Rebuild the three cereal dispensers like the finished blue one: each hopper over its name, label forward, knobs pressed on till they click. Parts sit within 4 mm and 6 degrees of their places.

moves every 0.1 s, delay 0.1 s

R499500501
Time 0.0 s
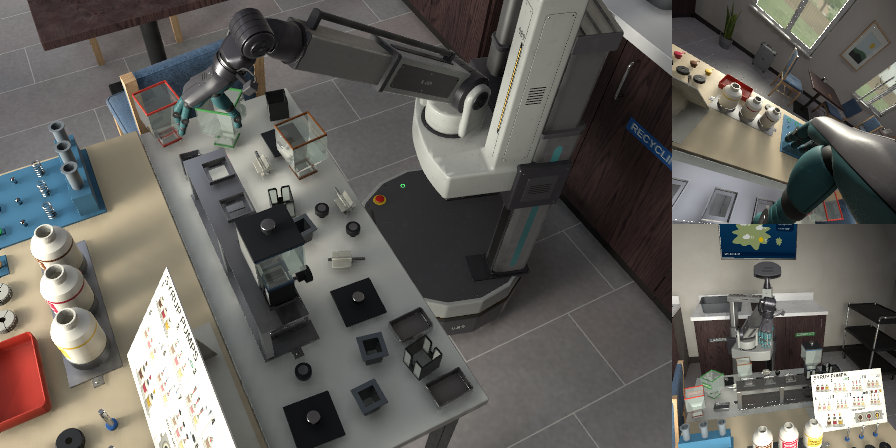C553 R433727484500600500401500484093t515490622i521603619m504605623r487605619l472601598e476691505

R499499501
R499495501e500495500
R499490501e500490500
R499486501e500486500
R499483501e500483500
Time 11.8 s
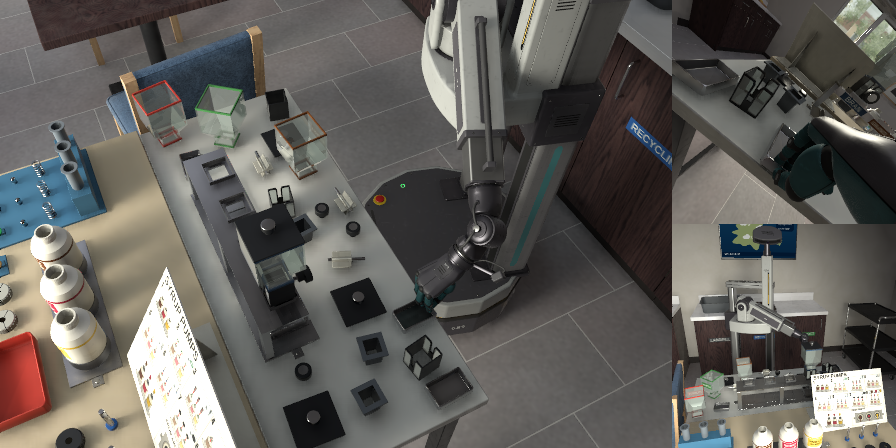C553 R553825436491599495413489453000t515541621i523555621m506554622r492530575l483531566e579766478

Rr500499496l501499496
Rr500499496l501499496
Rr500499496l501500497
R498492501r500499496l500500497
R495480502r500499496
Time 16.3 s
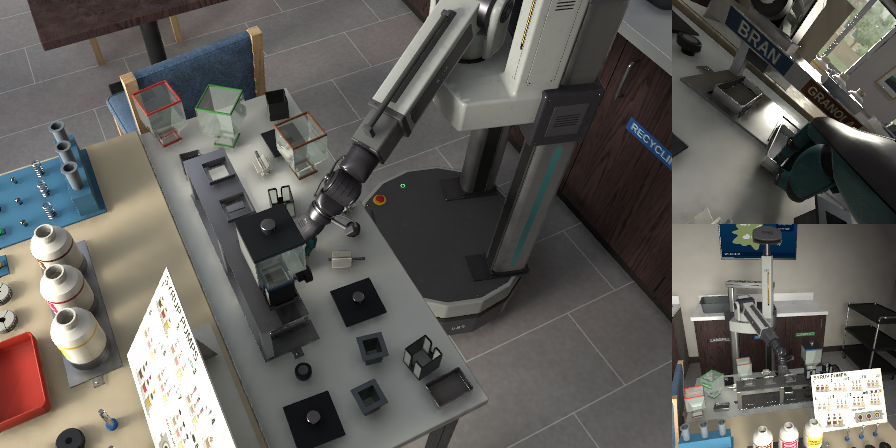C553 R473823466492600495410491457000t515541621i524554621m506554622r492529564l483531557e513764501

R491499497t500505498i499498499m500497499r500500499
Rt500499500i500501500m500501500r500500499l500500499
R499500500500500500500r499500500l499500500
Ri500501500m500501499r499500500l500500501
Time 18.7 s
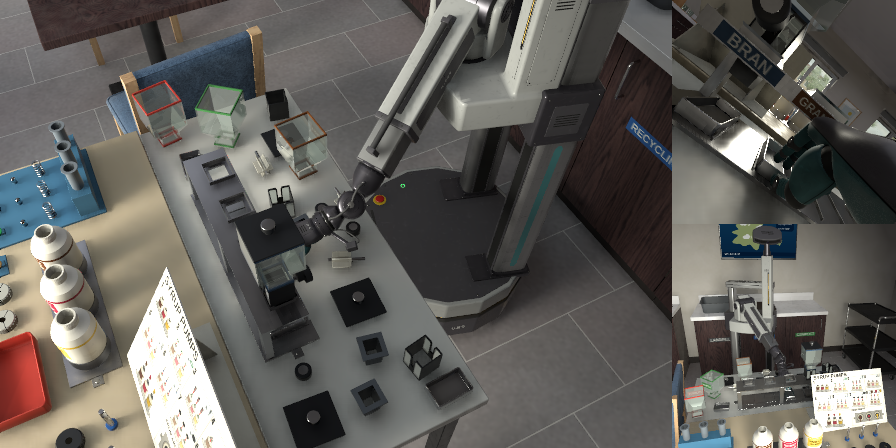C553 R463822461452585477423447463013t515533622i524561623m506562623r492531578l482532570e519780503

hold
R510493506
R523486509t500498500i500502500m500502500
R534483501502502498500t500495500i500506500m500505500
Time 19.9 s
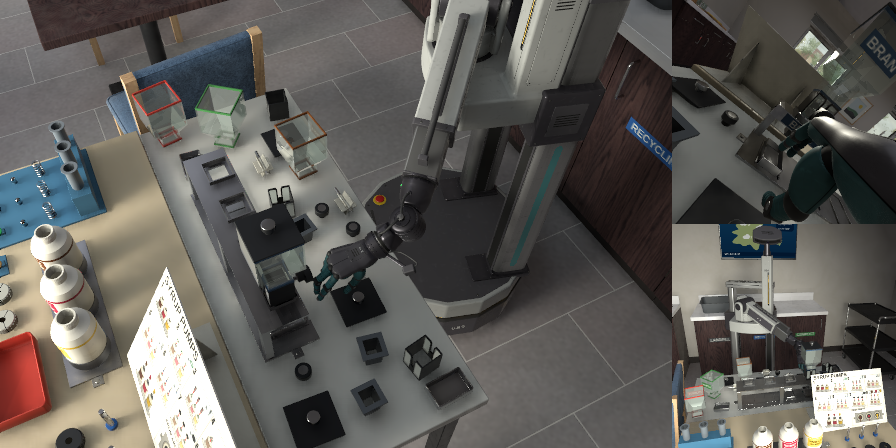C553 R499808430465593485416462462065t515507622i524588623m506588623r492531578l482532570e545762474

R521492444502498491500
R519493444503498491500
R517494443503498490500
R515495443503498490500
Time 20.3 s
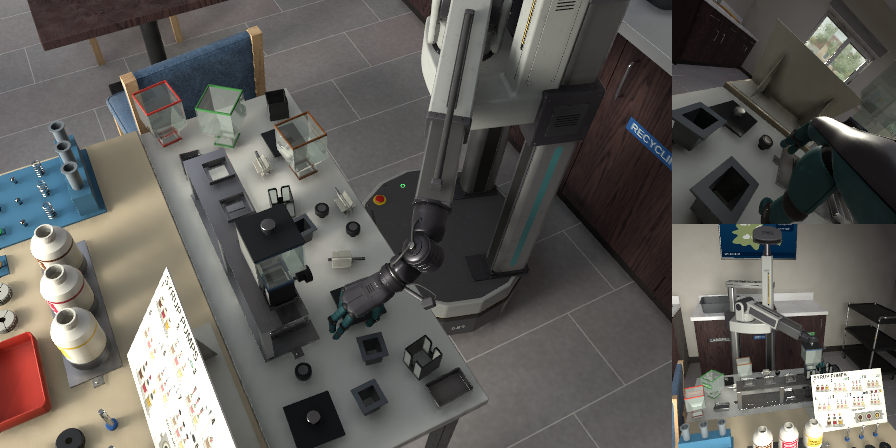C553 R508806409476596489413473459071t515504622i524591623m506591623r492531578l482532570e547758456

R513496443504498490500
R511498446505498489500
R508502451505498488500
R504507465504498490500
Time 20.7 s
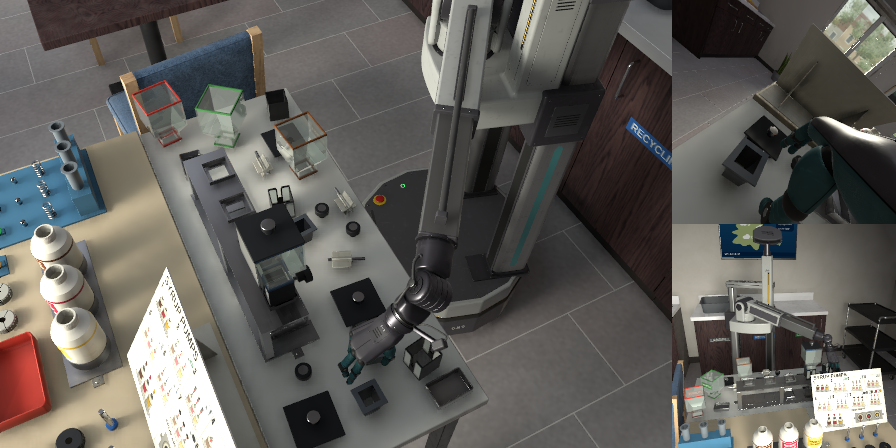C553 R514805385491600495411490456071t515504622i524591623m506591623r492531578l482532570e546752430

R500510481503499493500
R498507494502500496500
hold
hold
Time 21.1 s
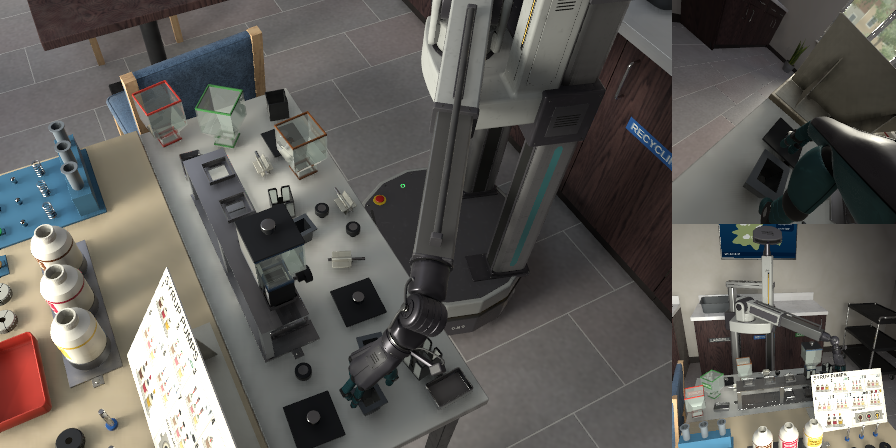C553 R515809377500600500411500455071t515504622i524591623m506591623r492531578l482532570e543752417

R499499501
R499501500
R498507501
R497512501t500501500i500498500m500499500
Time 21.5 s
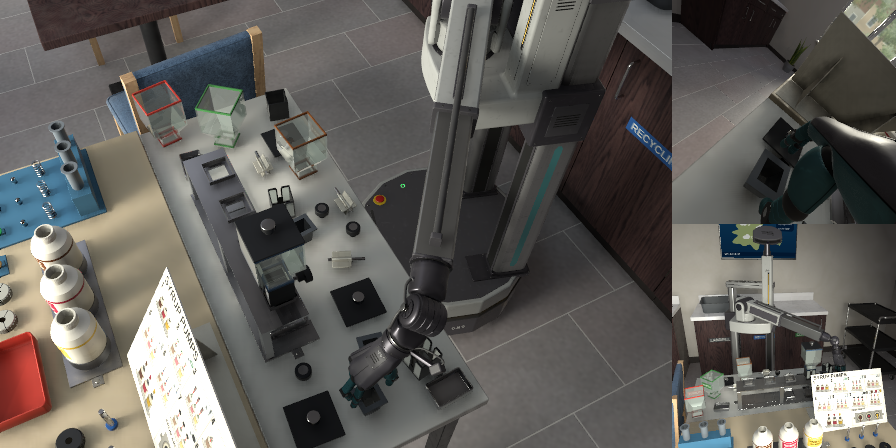C553 R515809377500600500411500455071t515504622i524591623m506591623r492531578l482532570e543753417

R498514501i500499500
R499513501t501513500i499494501m500493500r500500498l501500499
R499508501t500501500i500498500m500499500r499500500l501500500
Rt500502500i500497500m500499500
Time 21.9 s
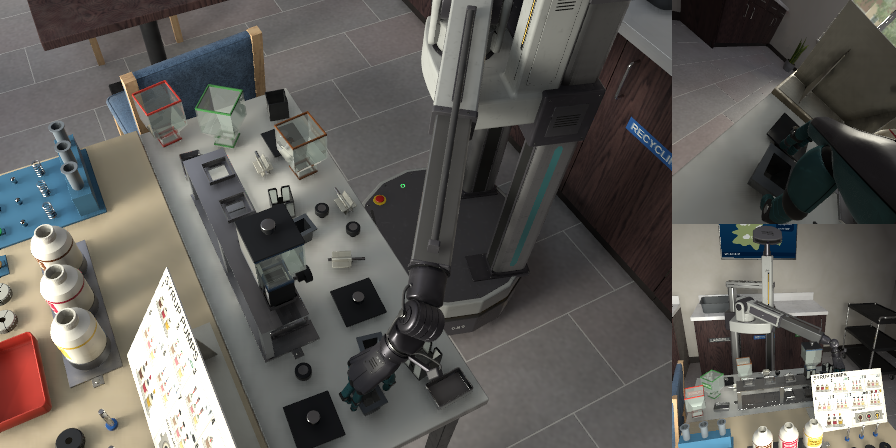C553 R515815378500600500411500455061t516511622i524587623m506587623r492531577l482532570e542758417

Rt499496500i500501500l500500501
Rt500499500m500498500
Rt500502500i500498500m500495500
Rt500504500
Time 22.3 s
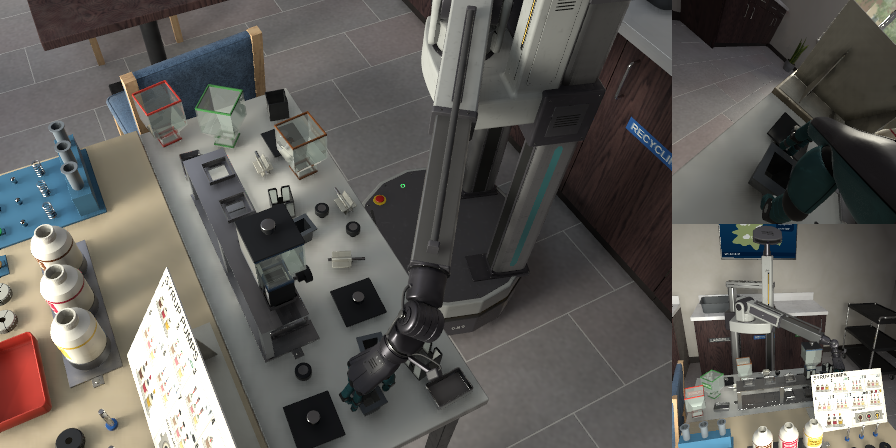C553 R515816378500600500411500455064t515508622i524587623m506587623r491531578l481532570e542758417

Rt500504500m500495500
Rt500503500i500497500m500496500
Ri500497500m500499500
Rt500498500i500497500
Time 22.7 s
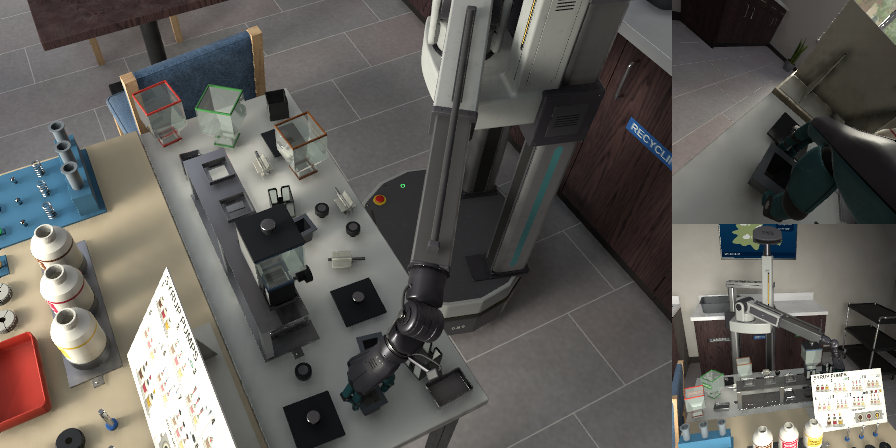C553 R515816378500600500411500455056t515511622i524583623m506582623r491531578l481532570e542758417

Rt500499500i500501500m500499500
Rt501518497i499494500m500490498r501500498l501500499
Rt502535491i499485499m500482495r501499496l502499497
Rt504545484i498477497m499475492l502499496
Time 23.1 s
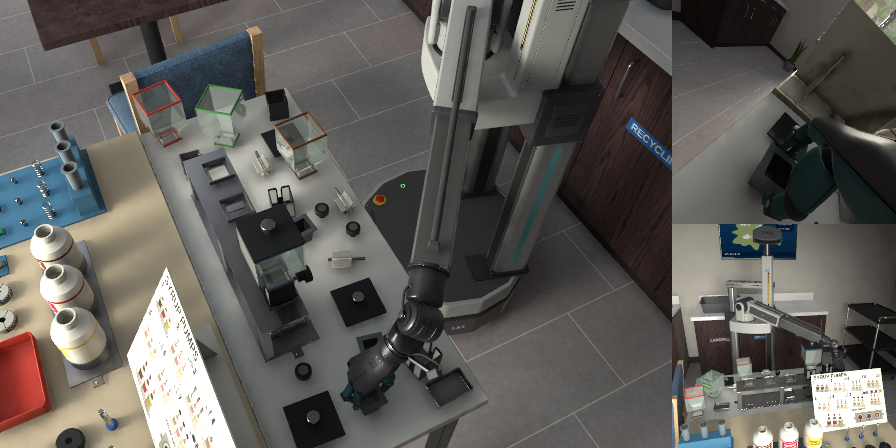C553 R515816378500600500411500455053t516513622i523582623m506581623r491531578l482532570e542758417

Rt503541486i498479497m499476493r500499496l502499496
Rt503538488m499477494r500499496l502499496
Rt502534489i499483498m500481495r500499496l501499496
Rt501528492i500487499m500484496r500499496l501499496
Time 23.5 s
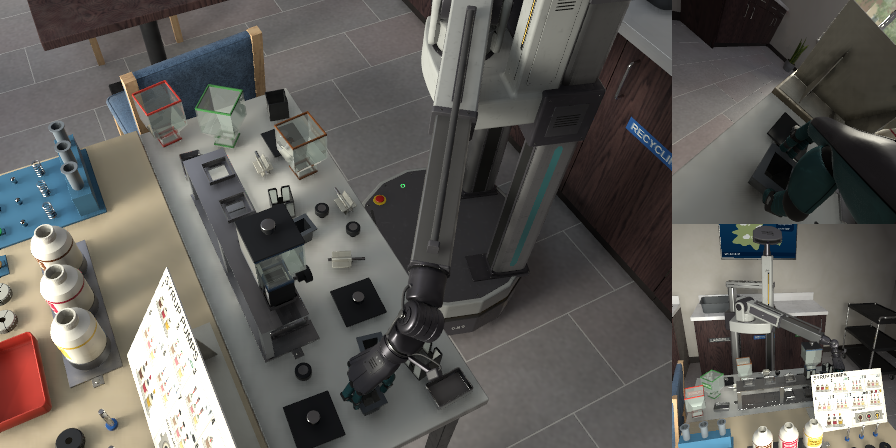C553 R515815378500600500411500455052t516514622i523581623m505580623r492530572l484530563e542758417

R499497500t500520496i500492500m501489498r500499496l501500497
R499485501t500512498i500495500m501492499r500499496l501500497
R497472504t499508498i500497500m500494499r500499496
R492463514t499506499i500497500m500494499r500499496l500501499
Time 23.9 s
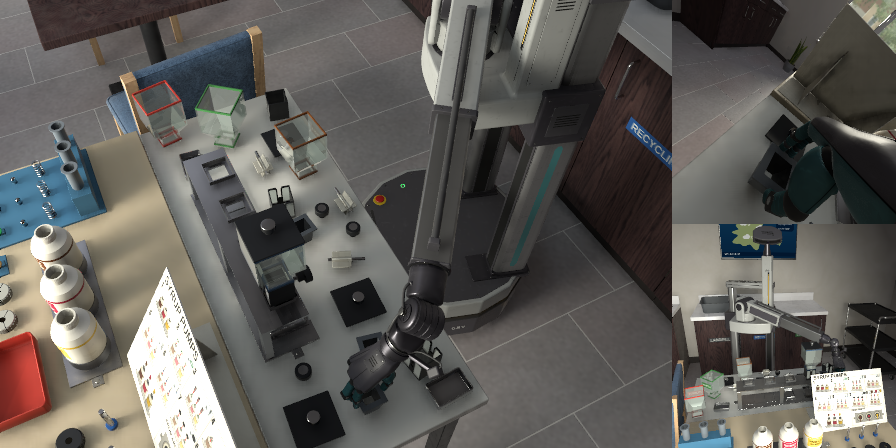C553 R515809378500600500411500454053t515513622i524582623m507582623r492528568l484530559e542753418

R486462525t499507499i500496500m500493499r500500497
R485467539t500512498i500493500m500490498l500501500
R486474549t501519497i499491500m499488498r499501498
R488479555r499500497l500501500
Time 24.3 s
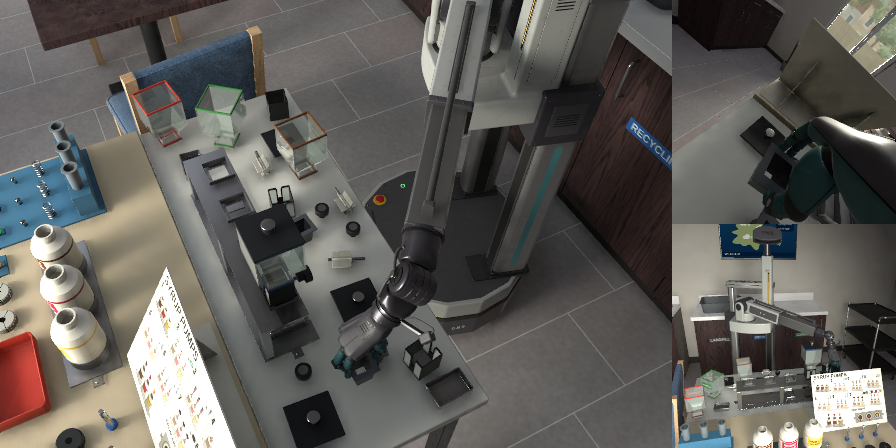C553 R510797390500600500411500455053t515513622i524581623m507581623r492528566l483531558e539743428

R490482557t501520497i499491500m499488498l500500499
R491483558t502520496r500500497
R491484557t502521496m500487498
R490484557t502523495i500490499m500487497
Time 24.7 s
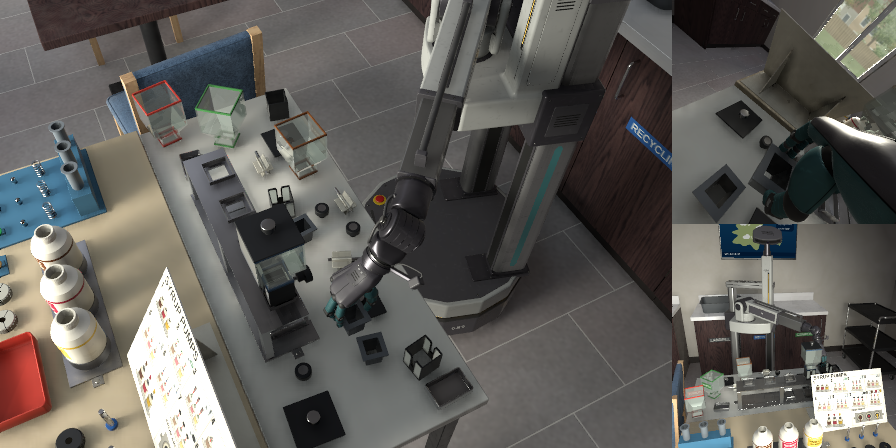C553 R506789414500600499411500454053t515513622i523581623m506581623r492528564l483531556e536735451

R488484556501499499500t501523495m500486497
R484484556
R479484554t501521496i499491500m500488497
R472484550t501518497i499493500m500490498
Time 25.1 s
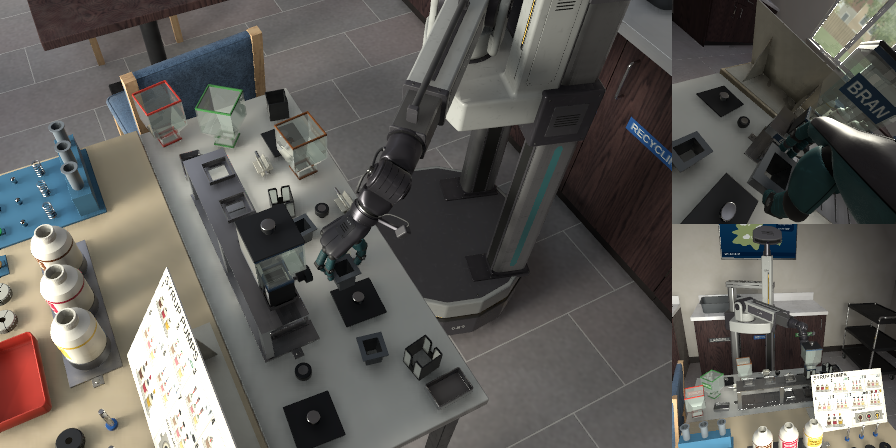C553 R499781441501600500411501454052t515513622i524581623m506581623r492528564l483531556e531727480

R465484545t500515497m500491498
R456486537i500494500m500490498
R449489529t500516497i500493500
R444493518
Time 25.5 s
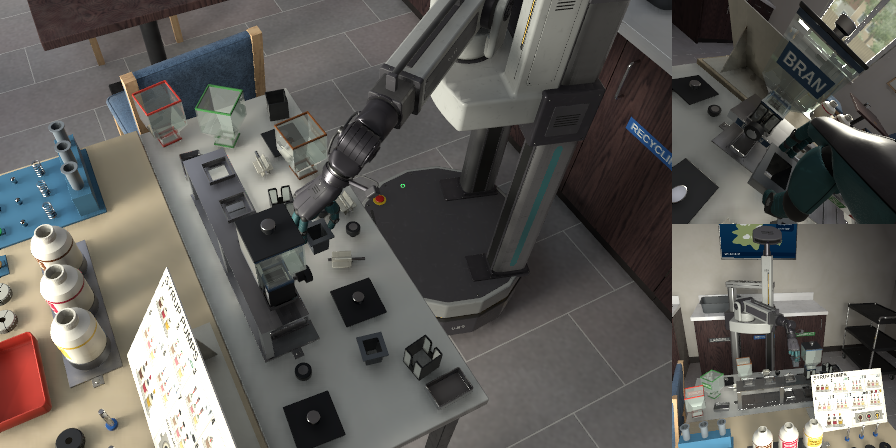C553 R482775457501600500411501453053t515513622i524581623m506581623r492528564l483531556e517723494

R442496508t501517497i499492500m499489498
R443500499t501518497m499488498
R448504495t501520496i499491499m500488497
R462509494t501521496i499490499m500487497
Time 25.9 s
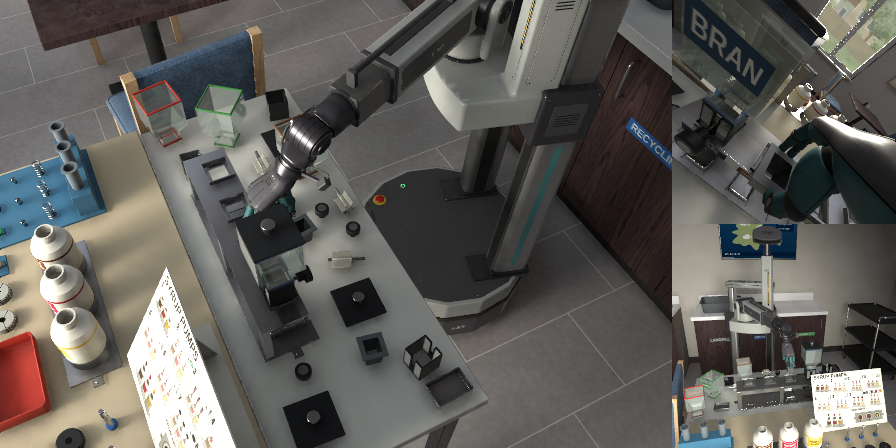C553 R458775458502600500411502454053t515513622i524581623m506581623r492528564l483531556e496722493

R478511495t501522496
R490508498t501520496i500491500m500489498
Rt501517497i500493500m500490498
Rt501515497i500494500m500491498
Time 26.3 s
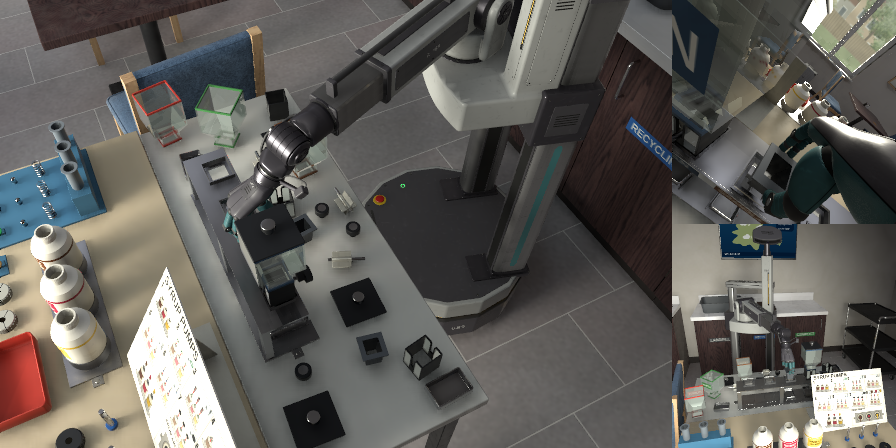C553 R452778457501600500411501454053t515513622i524581623m506581623r492528564l483531556e491725491

Rt500514498
R500501500
R500506499500501501500
R500512499501501501500t501515497
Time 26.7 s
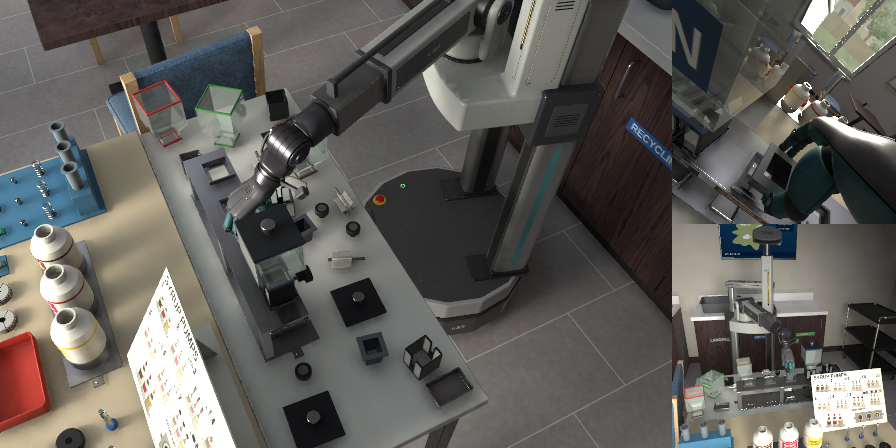C553 R452779456501600500411501454053t515513622i524581623m506581623r492528564l483531556e491725491

R500517499
R499519500500501500500
R499518501t501516497i499493500m499490498
R499513501500500500500t500512498i499494500m500492499
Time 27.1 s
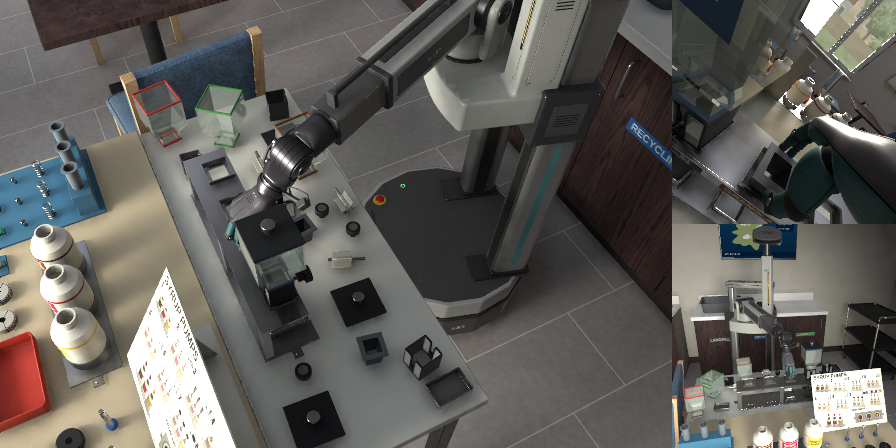C553 R452786456500600501411501455053t516513622i524581623m506581623r492528564l483531556e492731490

R499507501t500504500i500498500m500497500r500500499
Rt500499500i501500500m501500500r500500499
Ri500501500m500501500r499500500
Rt500499500i500501500r499500500
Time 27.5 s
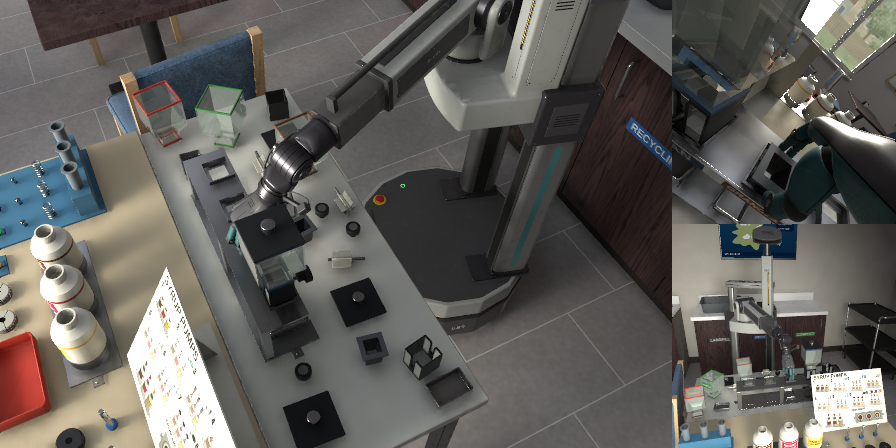C553 R452789456500600501411501455055t515511622i524582623m507582623r492528564l483531556e492734490

Ri500501500m500501500r500500499
Rt500497500i500503500m500503500r500500499
hold
Rm500503500r500500503l500500502
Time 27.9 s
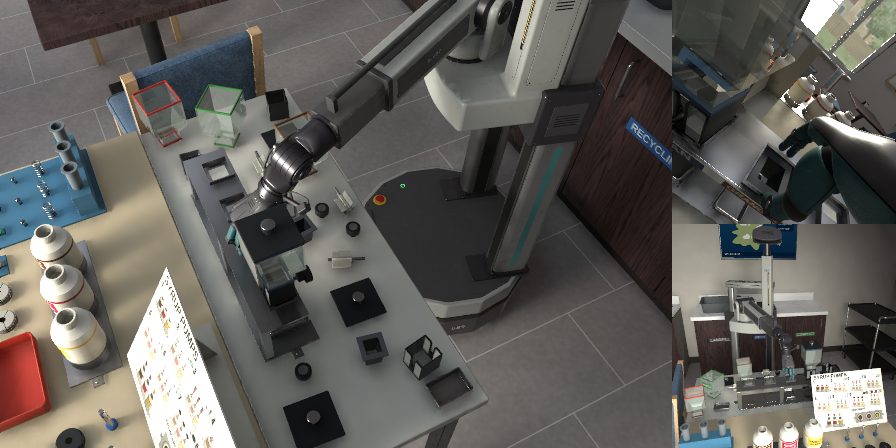C553 R452789456500600501411501455061t515509622i524585623m507585623r492528564l483531556e492734490

Rr500501506l500500505
Rt500501500l500501510
Rr499502509l500501506
hold
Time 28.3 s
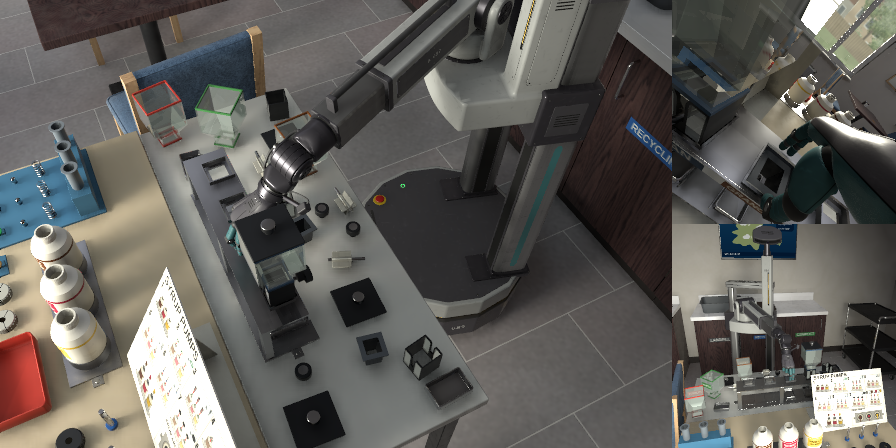C553 R452789456500600501411501455062t515509622i524586623m507586623r492529571l483531563e492734490

Rr499502504l500500505
Rr500501503l500501506
R500499501t500498500i500502500m500501500
R502490501m500502500
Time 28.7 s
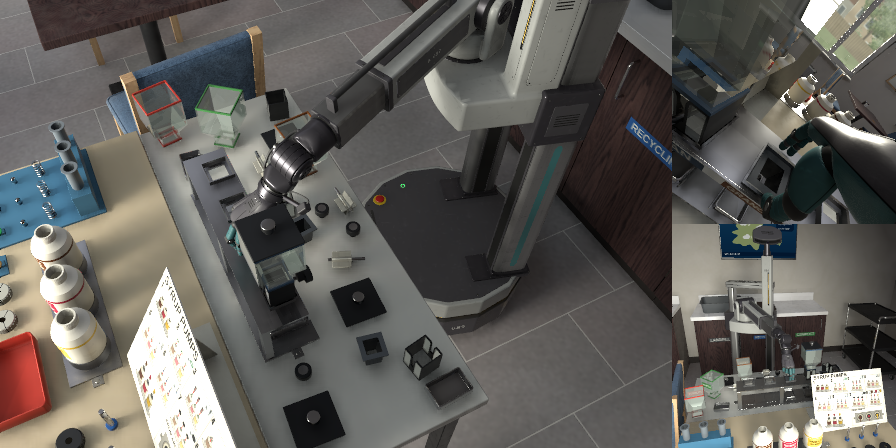C553 R452789456500600501411501455062t515509622i524586623m507587623r491531578l482532569e492734490

R508482502
R523483504t500496500i500503500m500504500
R539490506
R550496505500499500500
